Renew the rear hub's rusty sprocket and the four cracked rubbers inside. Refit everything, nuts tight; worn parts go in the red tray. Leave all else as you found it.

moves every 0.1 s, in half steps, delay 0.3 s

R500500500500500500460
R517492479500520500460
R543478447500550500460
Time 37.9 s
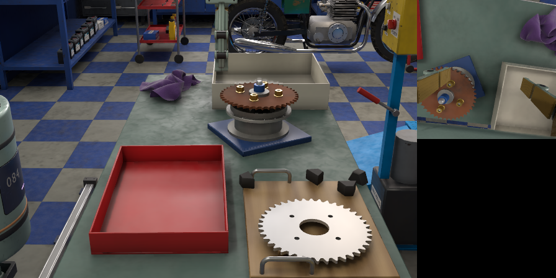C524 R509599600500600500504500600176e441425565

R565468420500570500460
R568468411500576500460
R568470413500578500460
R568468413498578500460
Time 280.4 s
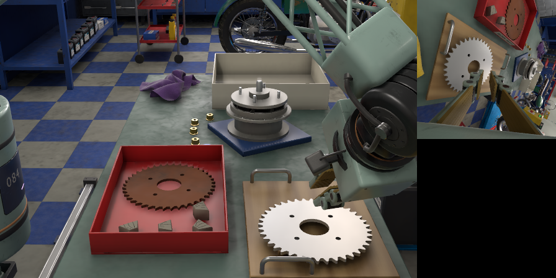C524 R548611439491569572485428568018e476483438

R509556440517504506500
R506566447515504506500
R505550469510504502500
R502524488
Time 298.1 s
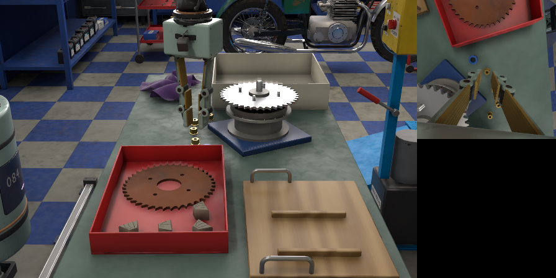C524 R491622555500600500409500541028e452428545

R498528500
R500522502
R500512500
hold
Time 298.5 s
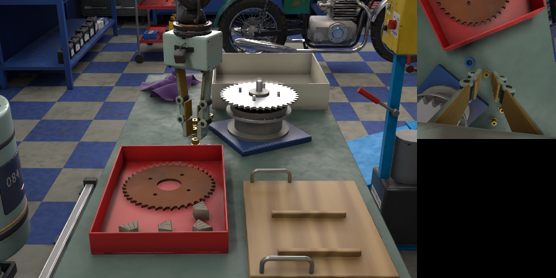C524 R491631555500600500413500550028e459433547

hold
R500498500500500500481
hold
hold
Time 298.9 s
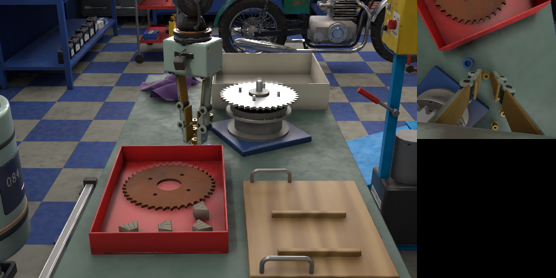C524 R491633555500600500413500550028e461434548

hold
hold
hold
R502474500
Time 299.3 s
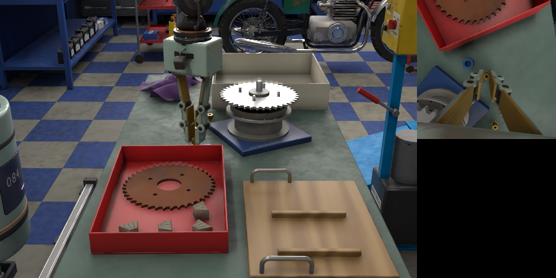C524 R491633556500600500413500550016e460434548

R502450500500498500500
R506432501500488500500
R514438502500474500500
R520442501498448502500
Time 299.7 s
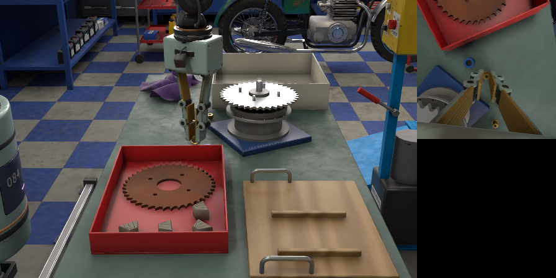C524 R491628555500600500413500549016e456431546

R524442500498428500500
R533446501500418500500
R533446501500416500500
R537448503500416500500
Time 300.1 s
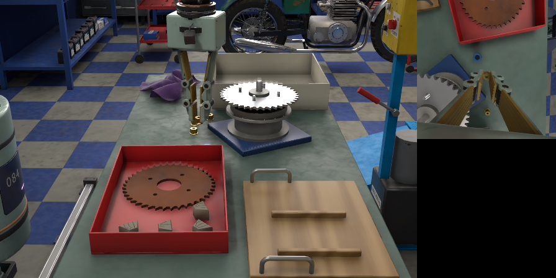C524 R494617556500600500403500525016e449425544

R537450503500414500500
R543458502500416500500
R551466503500416500500
R557470504500416498500
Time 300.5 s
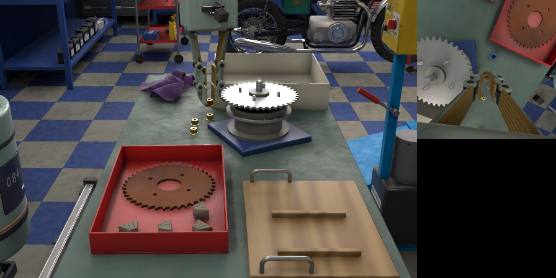C524 R502604556500600500409500459016e441420541

R561476503500414498500
R561480503500414498500
R563482503500416498500
R561482503500418498500
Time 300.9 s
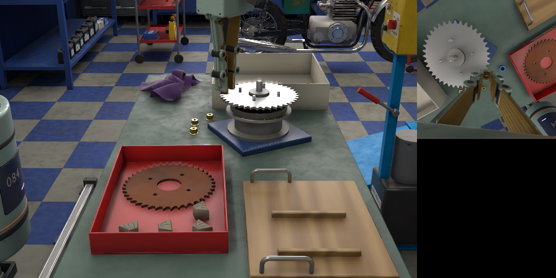C524 R513598557499600500449500414016e442420540

R543488502502444498500
R518496501502474498500
hold
hold
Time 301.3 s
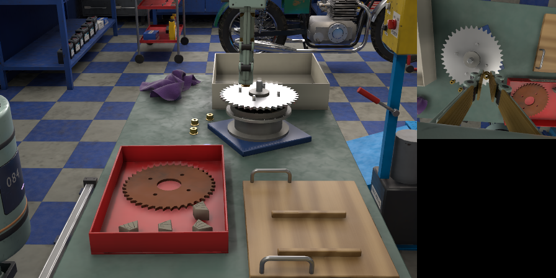C524 R524594557499600500500500400016e447423540

hold
hold
R510518501
R520536499
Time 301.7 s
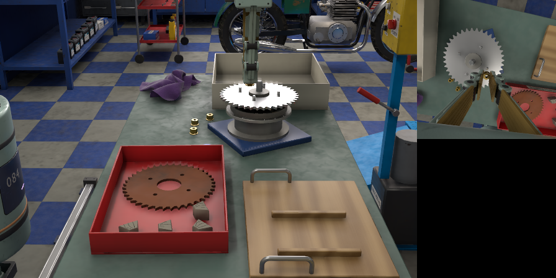C524 R525594557500600500502500400016e446423540

R518542499
R508530501
R500520500
R500520500
hold
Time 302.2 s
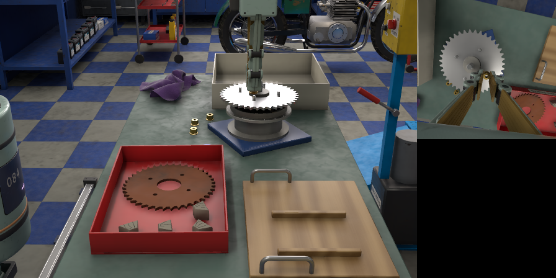C524 R527601557499600500502500400016e452427541

hold
hold
R500502500500536500500
R500502500500570500500
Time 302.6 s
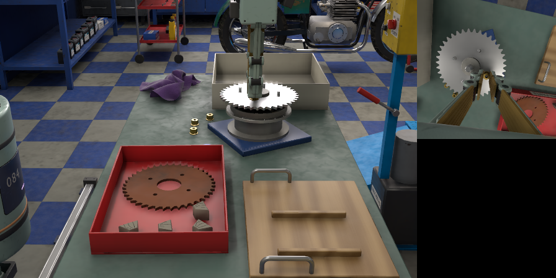C524 R527603557500600500502500400016e454428541

R500502498500588500500
R500502498500588500500
R500502498500588500500
R500502500500588500500
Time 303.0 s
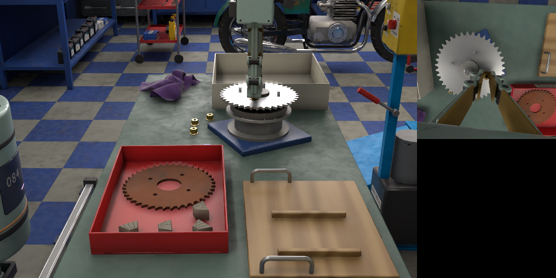C524 R527603557500600500479500402016e454428542

R498502500500588500500
R498502500500588500500
R498502498500588500500
R498502498500588500500
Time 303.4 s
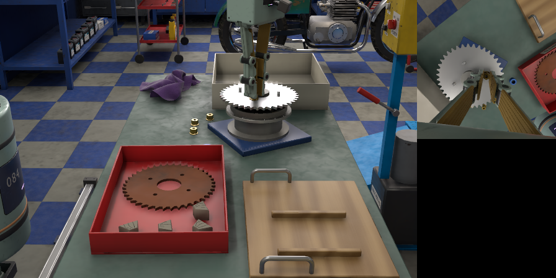C524 R527603557500600500421500439016e453428542

R498502498500588500500
R498502500500588500500
R498502500500588500500
R498502500500586500500
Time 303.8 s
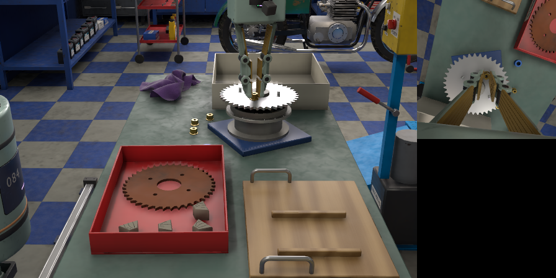C524 R527603557501600500400501497016e453428542

R498502498500588500500
R498502498500588502500
R498502500502588500500
R498502500500586500500
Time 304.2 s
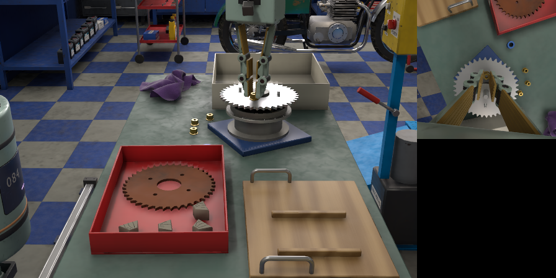C524 R527603557501600500417501556016e453428542

R498502500500586500500
R500502500500588502500
R500502500502588500500
R500502500500588500500
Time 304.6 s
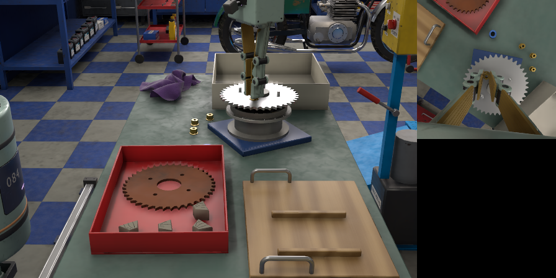C524 R527603557501600500465501594016e453428542

R500502500500588500500
R500502500500588502500
R500502500502586500500
R500502500502586500500
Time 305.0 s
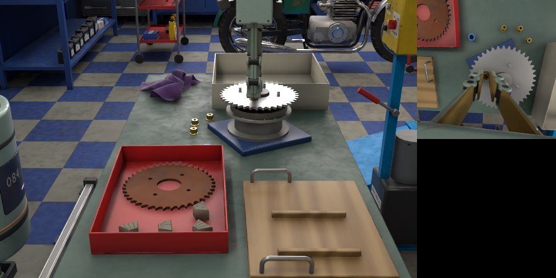C524 R527604557501600500528500596016e453428542

R500502500500586500500
R500502500500588500500
R500502500500588500500
R500502500502588500500
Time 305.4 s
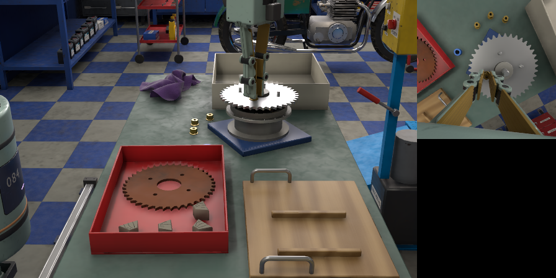C524 R527604557500600500578500562016e453428542

R502502500500588500500
R500502500500586500500
R502502500500586500500
R502502500502588500500
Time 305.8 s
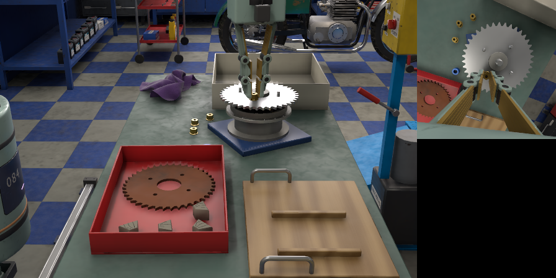C524 R527604557500600500600500504016e454428542

R502502500500588500500
R502502500500588500500
R500502500500586498500
R500502500500578498510
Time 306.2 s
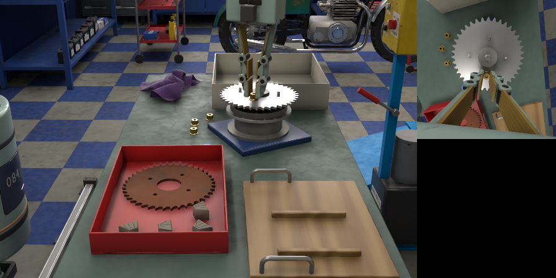C524 R527604557500600500583500445016e454428542

R500502500500546500509
hold
hold
R500500500
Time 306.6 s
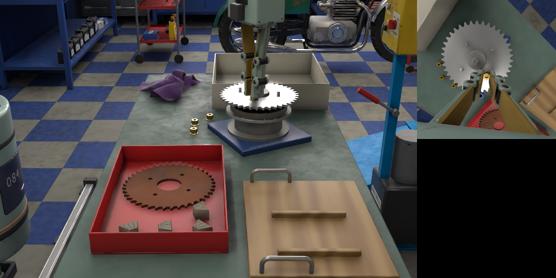C524 R527604557501600500545500411016e454428542

hold
hold
hold
hold
R500500500500466500500
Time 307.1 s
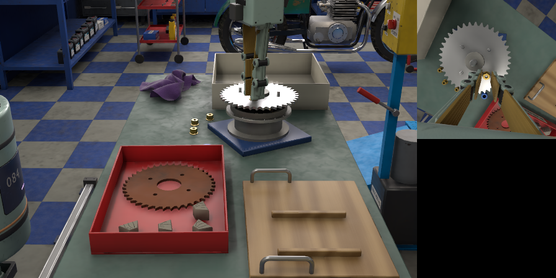C524 R527604557500600500539500408025e454428542

R500500500500432500500
R500500500500414500500
R500500500500412500500
R500500500500414500500
R500500500500414500500
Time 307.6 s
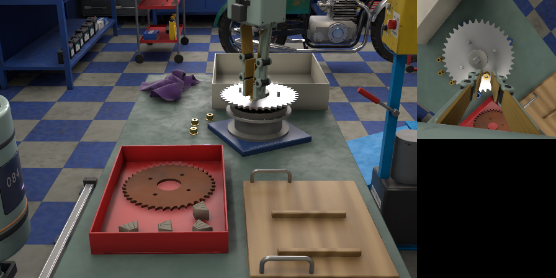C524 R527604557500600500570500429025e454428542

R500500500500414500500
R500500500500412500500
R500500500500412500500
R500500500500414500500
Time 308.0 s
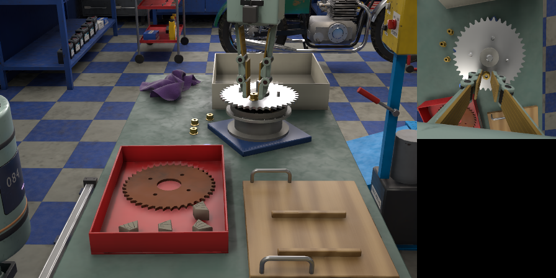C524 R527604557500600500597500475025e454428542

R500500500500414500500
R500500500500414500500
R500500500500414500500
R500500500500414500500
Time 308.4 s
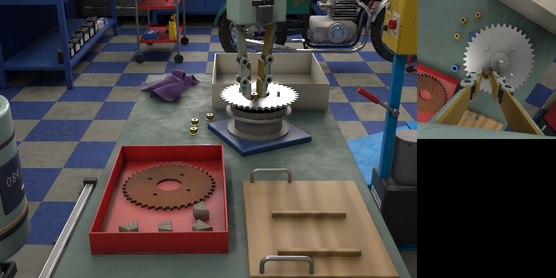C524 R527604557500600500590500544025e454428542

R500500500500414500500
R500500500500412500500
R500500500500412500500
R500500500500414500500
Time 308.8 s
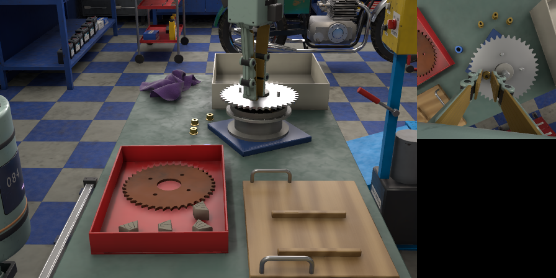C524 R527604557500600500548500588025e454428542

R500500500500414500500
R500500500500414500500
R500500500500414500500
R500500500500414500500
